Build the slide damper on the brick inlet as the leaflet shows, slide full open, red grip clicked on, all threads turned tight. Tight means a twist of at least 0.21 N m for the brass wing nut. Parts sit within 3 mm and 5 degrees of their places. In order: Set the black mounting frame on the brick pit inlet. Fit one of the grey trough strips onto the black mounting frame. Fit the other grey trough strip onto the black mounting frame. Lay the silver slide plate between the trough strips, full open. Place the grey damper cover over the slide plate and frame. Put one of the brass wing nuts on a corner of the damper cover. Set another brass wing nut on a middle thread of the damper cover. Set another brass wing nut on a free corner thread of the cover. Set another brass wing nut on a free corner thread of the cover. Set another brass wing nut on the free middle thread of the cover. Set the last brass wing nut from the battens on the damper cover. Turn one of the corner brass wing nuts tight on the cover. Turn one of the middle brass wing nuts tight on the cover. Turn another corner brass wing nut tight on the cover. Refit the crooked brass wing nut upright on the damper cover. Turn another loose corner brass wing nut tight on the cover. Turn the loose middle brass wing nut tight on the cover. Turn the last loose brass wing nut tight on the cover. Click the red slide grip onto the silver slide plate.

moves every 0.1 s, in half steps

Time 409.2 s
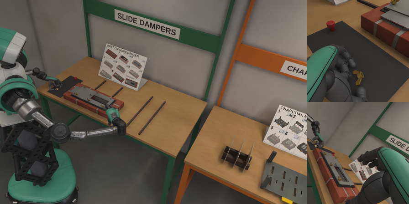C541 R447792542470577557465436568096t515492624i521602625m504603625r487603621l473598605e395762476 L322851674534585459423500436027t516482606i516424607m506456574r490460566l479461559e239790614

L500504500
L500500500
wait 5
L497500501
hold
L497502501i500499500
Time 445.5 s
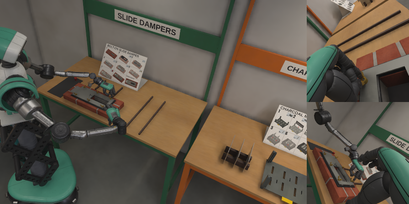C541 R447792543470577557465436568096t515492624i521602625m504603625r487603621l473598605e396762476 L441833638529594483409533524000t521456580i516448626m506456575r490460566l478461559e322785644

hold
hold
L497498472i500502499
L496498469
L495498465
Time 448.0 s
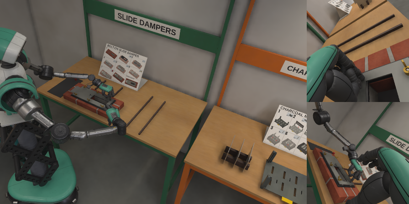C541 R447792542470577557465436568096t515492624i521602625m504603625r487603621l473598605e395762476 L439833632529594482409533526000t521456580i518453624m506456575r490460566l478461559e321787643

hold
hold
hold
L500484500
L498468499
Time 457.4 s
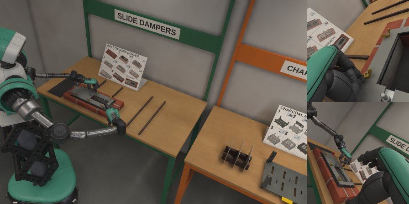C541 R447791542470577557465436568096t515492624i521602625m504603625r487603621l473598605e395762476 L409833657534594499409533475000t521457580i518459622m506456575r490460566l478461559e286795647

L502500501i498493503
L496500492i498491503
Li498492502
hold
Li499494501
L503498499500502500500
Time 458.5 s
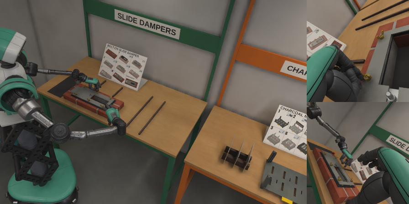C541 R447791542470577557465436568096t515492624i521602625m504603625r487603621l473598605e395762476 L411834656533594494406533492000t521456580i517451625m506456575r490460566l478461559e289788655

L510498495498528499500
L510498495500528500500e523466531
L508500490500528500500
L505500487498528499500i499494502
L503498484498528499500
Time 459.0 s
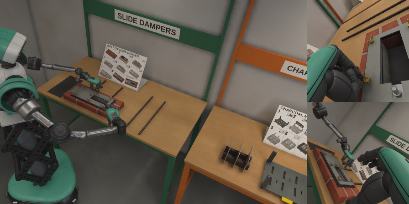C541 R447792542470577557465436568096t515492624i521602625m504603625r487603621l473598605e395762476 L413834656531594486407533516000t521456580i517453624m506456575r490460566l478461559e294781662

L501498498500500500500
hold
hold
L499500497
hold
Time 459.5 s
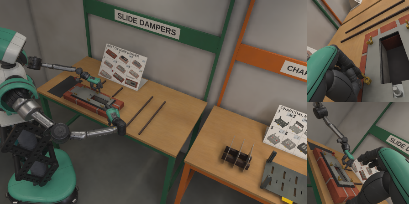C541 R447792542470577557465436568096t515492624i521602625m504603625r487603621l473598605e395762476 L413833655531594486407533516000t521456580i517448626m506456575r490460566l478461559e294781662

Li499499500
hold
L497500497
L495498496500502500500
L494498492498504499500
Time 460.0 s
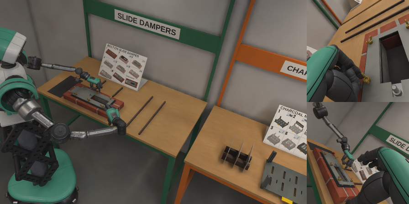C541 R447792542470577557465436568096t515492624i521602625m504603625r487603621l473598605e395762476 L413833655531594486407533516000t521456580i516447626m506456575r490460566l478461559e294780663

L495500484498506499500i500502500
L495500477499506502500i500503499
L496498473499506502500
L495500471499506502500i501505498
L492500468498508499500i501507498
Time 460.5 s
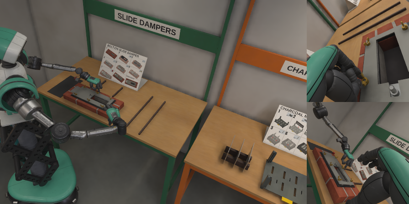C541 R447792543470577557465436568096t515492624i521602625m504603625r487603621l473598605e395762476 L413833654530594485407533519000t521456580i516447626m506456575r490460566l478461559e294780663

L490500467i501508497
Li501509497
hold
hold
L492500474499504502500i502510497
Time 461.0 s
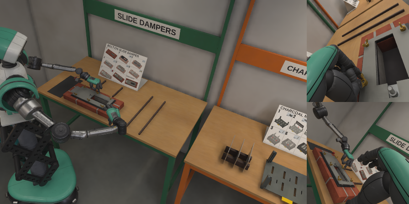C541 R447792543470577557465436568096t515492624i521602625m504603625r487603621l473598605e395762476 L413833653531594484408534520000t521456580i516447626m506456575r490460566l478461559e294781662

L495500484i502511496
L501498492i502512496
L504486499i502512496
L500470506500500500500
L476454509500494500500i502509496
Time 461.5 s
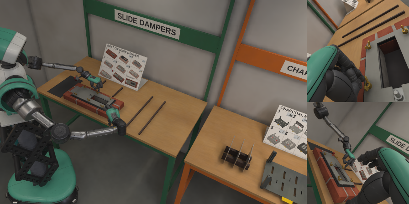C541 R447792542470577557465436568096t515492624i521602625m504603625r487603621l473598605e395762475 L413829654530594484408533521000t521456580i518457623m506456575r490460566l478461559e295780663

L447448511500486500500
L423456520500480500500i499498501
L411470524498476499500i499492503
L413490538498474499500i499493503
L419506550499474502500i500498501
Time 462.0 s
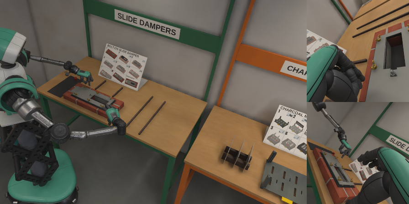C541 R447791542470577557465436568096t515492624i521602625m504603625r487603621l473598605e395762476 L393822662533594490406534502000t521456580i518454624m506456575r490460566l478461559e273770669

L431518559499476502500
L442524558500478500500i499498501
L458522547500484500500
L474516531500490500500
L488508515i500499500
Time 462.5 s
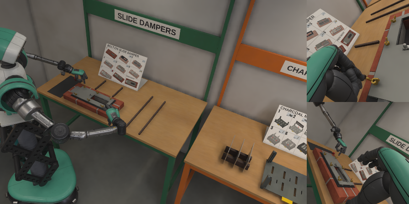C541 R447791542470577557465436568096t515492624i521602625m504603625r487603621l473598605e395762476 L381827673534594495407533487000t521456580i517453624m506456575r490460566l478461559e262763670

hold
hold
Li500498501
L498500499i500498501
L490504492
L484510486
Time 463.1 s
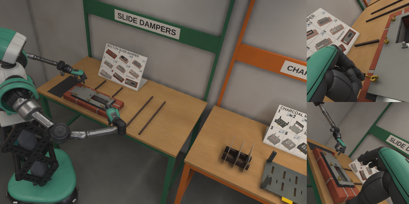C541 R447792542470577557465436568096t515492624i521602625m504603625r487603621l473598605e395762476 L380827673534594495407533488000t521456580i518453624m506456575r490460566l478461559e261762670

L491522490
L506530500
L522524510
L530510512
L525502500
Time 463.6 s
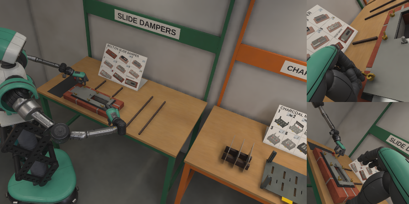C541 R447791542470577557465436568096t515492624i521602625m504603625r487603621l473598605e395762476 L382832673534594495407533487000t521456580i518455624m506456575r490460566l478461559e264766669

L516500484i499497501
L502500469
L491498459i499497501
L480498459
L473500467
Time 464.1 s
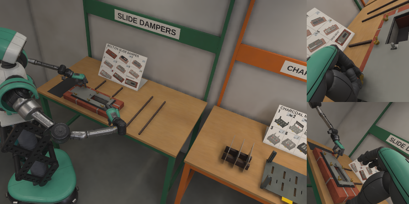C541 R447792542470577557465436568096t515492624i521602625m504603625r487603621l473598605e395762476 L382832666535594495407534487000t521456580i516447626m506456575r490460566l478461559e263771665

L472500488i500503499
L480500510
L494500530i501505499
L506502542i501505498
L517502550i500503499
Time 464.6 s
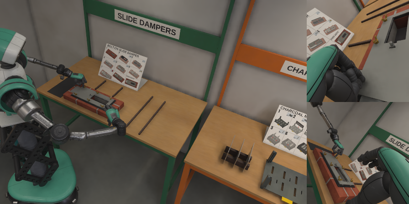C541 R447792541470576557465436568096t515492624i521602625m504603625r487603621l473598605e395762475 L381832668534594494407534488000t521456580i519460621m506456575r490460566l478461559e262767667

L522504552i499499500
L524504521
L521502495
L506500470i498492503
L492498457i498492503
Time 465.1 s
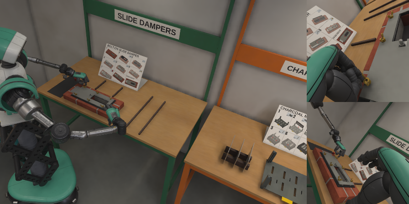C541 R447792543470577557465436568096t515492624i521602625m504603625r487603621l473598605e395762476 L384832670534594495407533487000t521456580i517453624m506456575r490460566l478461559e265769668

L480498455i499495502
L472500465i499498501
L474502489
L482502511i500502499
L494502530
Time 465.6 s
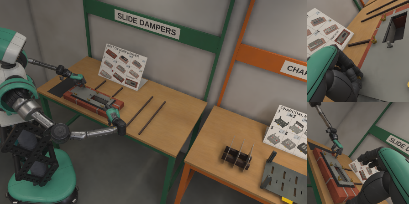C541 R447792542470577557465436568096t515492624i521602625m504603625r487603621l473598605e395762476 L380832666535594494407534488000t521456580i516446626m506456575r490460566l478461559e260769666

L506502542i500504499
L516502552i500504499
L519504555i499501499
L518506546
L511508523i499498501
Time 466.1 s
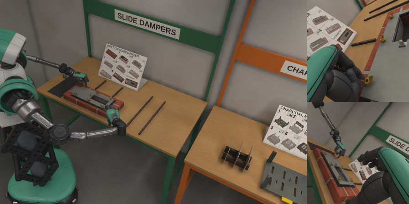C541 R447792542470577557465436568096t515492624i521602625m504603625r487603621l473598605e395762475 L384833672534594494407533487000t521456580i517453624m506456575r490460566l478461559e266767669

L502506482
L491498459i500501500
L479494457502500501500i500499500
L474498466
L474500491i501504499
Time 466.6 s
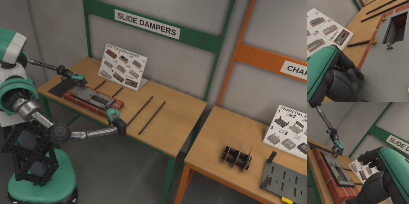C541 R447792542470576557465436568096t515492624i521602625m504603625r487603621l473598605e395762476 L381833664534594495406533488000t521456580i517452625m506456575r490460566l478461559e262770665

L480502514
L495502534
L508500543i500501500
L522498541
L527498537i499496501
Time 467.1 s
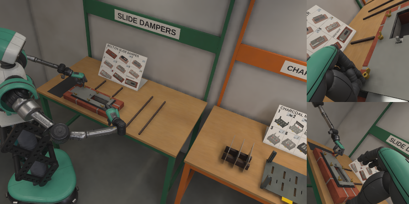C541 R446791542470577557465436568096t515492624i521602625m504603625r487603621l473598605e395762476 L380833671534594495406533488000t521456580i519460621m506456575r490460566l478461559e263766669

L527500514i498493503
L520500490i498491503
L506500470i498492503
L493498459i498493502
L483498458i498494502
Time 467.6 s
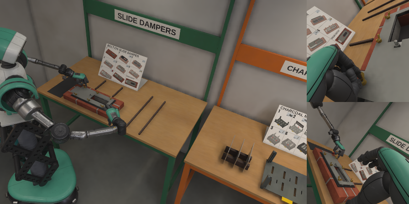C541 R447792542470577557465436568096t515492624i521602625m504603625r487603621l473598605e395762476 L383833669534594495406533488000t521456580i516448626m506456575r490460566l478461559e264769667

L476500466i500501500
L475500487i501506498
L482500511i501508498
L495500528i501508498
L506500544i501509497
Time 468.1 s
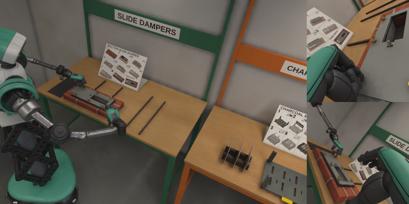C541 R447792541470576557465436568096t515492624i521602625m504603625r487603621l473598605e395762476 L380833666534594494406533488000t521456580i518452625m506456575r490460566l478461559e261768667

L518502553i500504499
L521502556i499500500
L514502532i498491504
L506502508
L499500496i498494502
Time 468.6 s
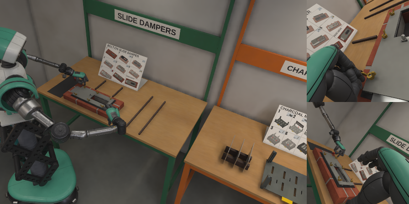C541 R447792543470577557465436568096t515492624i521602625m504603625r487603621l473598605e395762476 L382833674534594495406533487000t521457580i518456623m506456575r490460566l478461559e265765670

Li499495501
hold
Li499495501
hold
L506500496500506500500i498495502
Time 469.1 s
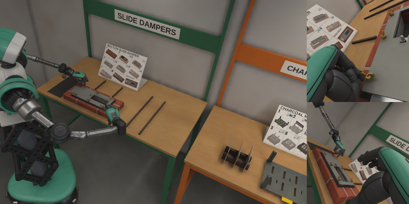C541 R447791542470577557465436568096t515492624i521602625m504603625r487603621l473598605e395762476 L382833673534594495406533488000t521457580i518454624m506456575r490460566l478461559e265765669

L508500494500514500500i498494502
L510500497500518500500i498494502
L508500503500520500500e524476517
L508498501500520500500e516500503
L508500494500524500500i499499500e511522493
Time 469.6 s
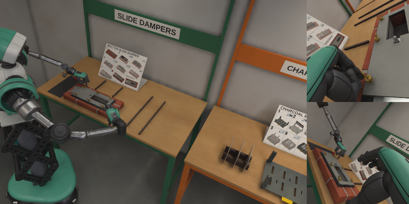C541 R447792542470577557465436568096t515492624i521602625m504603625r487603621l473598605e395762476 L384833672532594489406533504000t521456580i517449625m506456575r490460566l478461559e270760673

L507498492500526500500i500501500e511528491
L506498487500528500500
L506498487500530500500i500501500
L504498489500530500500
L500498487498528499500i500502499
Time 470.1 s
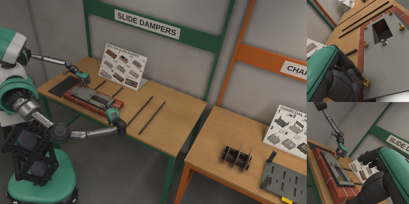C541 R447792542470577557465436568096t515492624i521602625m504603625r487603621l473598605e395762476 L386833669528594481410533529000t521456580i517451625m506456575r490460566l478461559e274767671

L498498489498524499500
L495500490
L493500491i499499500
L491500490502500501500
L488500492i499498501
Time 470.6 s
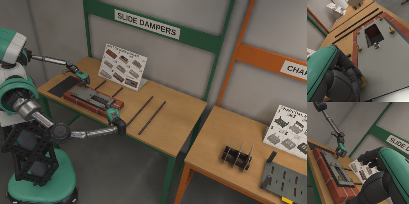C541 R447792542470577557465436568096t515492624i521602625m504603625r487603621l473598605e395762476 L385833667527594479413533536000t521456580i517453624m506456575r490460566l478461559e275769670

L487500494
L487498495
L486498497
L486500497
L487500502
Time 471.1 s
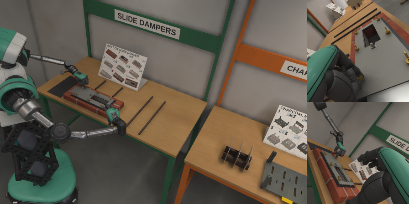C541 R447792542470577557465436568096t515492624i521602625m504603625r487603621l473598605e395762476 L382833666527594479413533536000t521456580i516448626m506456575r490460566l478461559e273767671

L488500504i500503499
L490500503i501506498
Li501507498
Li501508498
Li501508497
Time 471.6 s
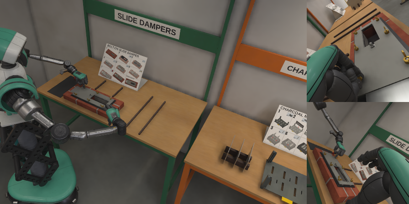C541 R447792542470577557465436568096t515492624i521602625m504603625r487603621l473598605e395762476 L381833666527594479413533536000t521456580i517449626m506456575r490460566l478461559e272767671

Li501506498
Li501506498
Li501506498e496512492
Le493526483
Le493532478
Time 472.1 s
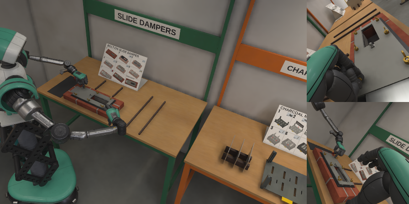C541 R447792542470577557465436568096t515492624i521602625m504603625r487603621l473598605e395762476 L381833666527594479413533536000t521456580i517451625m506456575r490460566l478461559e271770669

Li501506498e495534477
L497500501e496536475
L497500501500496500500i501506498e494526481
L497500501500492500500
L497500501500482500500
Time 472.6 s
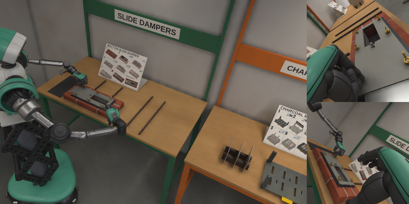C541 R447792542470577557465436568096t515492624i521602625m504603625r487603621l473598605e395762476 L380833666528594480411533533000t521456580i517454624m506456575r490460566l478461559e269776664

L499500502502472501500
L497500501502466501500
L497500501500464500500i500503499
L498500499500464500500i500502499
L499500497500464500500e482486502
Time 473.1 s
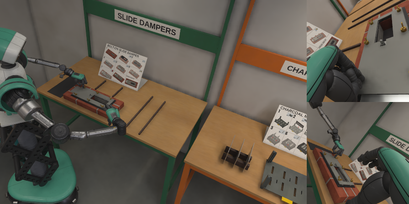C541 R447792542470577557465436568096t515492624i521602625m504603625r487603621l473598605e395762476 L380833666531594489405532505000t521456580i518455624m506456575r490460566l478461559e264770666

L500498494501466498500
L503498492499466497500
L501498496501464498500i499497501
L501498498502462501500i499496502
L500498500502464501500
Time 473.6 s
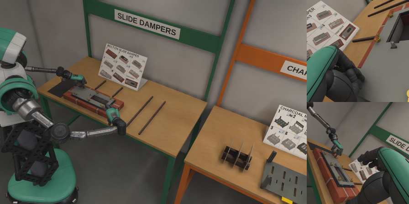C541 R447791542470577557465436568096t515492624i521602625m504603625r487603621l473598605e395762476 L381833665534594500409533474000t521456580i517454624m506456575r490460566l478461559e259784653

L502498501500466500500
L497500503500470500500
L492500510502474501500
L488500517502478501500
L485502525502480501500
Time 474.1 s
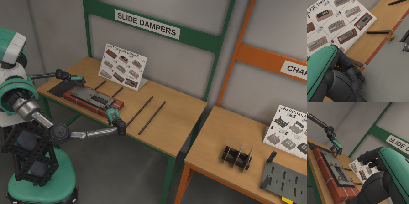C541 R447792541470577557465436568096t515492624i521602625m504603625r487603621l473598605e395762476 L379833667533594508418533452000t521456580i518455623m506456575r490460566l478461559e260796635

L486502521502482501500
L490500518502484501500
L495498509500490500500
L499500502i499496501
hold
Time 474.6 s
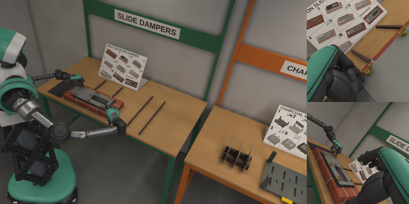C541 R447792542470577557465436568096t515492624i521602625m504603625r487603621l473598605e395762476 L377833670532594511424533445000t521456580i518455623m506456575r490460566l478461559e260799629

hold
L498494499i499494502
L496484499i499493502
L499468502i499493502
L506458506i499493502
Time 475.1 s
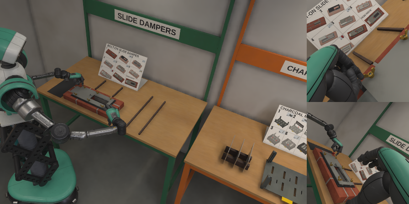C541 R447792542470577557465436568096t515492624i521602625m504603625r487603621l473598605e395762476 L376828671532594511423533445000t521456580i517448625m506456575r490460566l478461559e260798630

L511468510i500501500
L514486513i500500501
L509498510i500501500
Li500502500
L500500500i501504499
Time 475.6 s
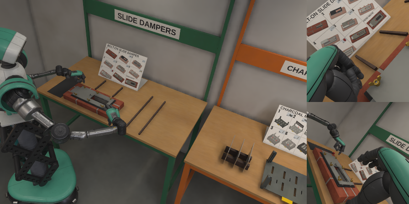C541 R447792542470577557465436568096t515492624i521602625m504603625r487603621l473598605e395762476 L379825673532594511423533445000t521456580i517448626m506456575r490460566l478461559e262798633

Li501504499
hold
L500500500500506500500
L502500501500512500500
L503502499500522500500
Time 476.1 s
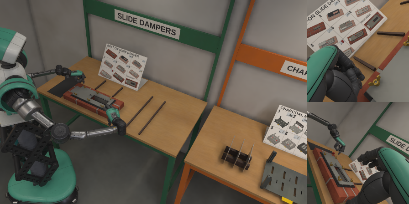C541 R447792542470577557465436568096t515492624i521602625m504603625r487603621l473598605e395762476 L379826673533594509420533450000t521456580i518452625m506456575r490460566l478461559e262797635

L504500499500530500500
L504500501500536500500
L506500502500538500500
L506498500500538500500
L506498500498538499500
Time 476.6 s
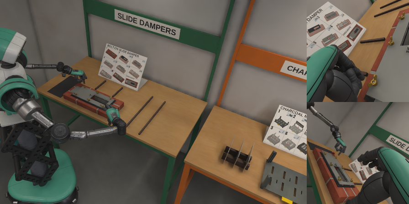C541 R447792542470577557465436568096t515492624i521602625m504603625r487603621l473598605e395762476 L381826672534594499408532479000t521456580i518452625m506456575r490460566l478461559e259783654

L506500500498538499500
L505500504498536499500
L505498504500536500500
L505498504500536500500
L506498500498538499500e529512502
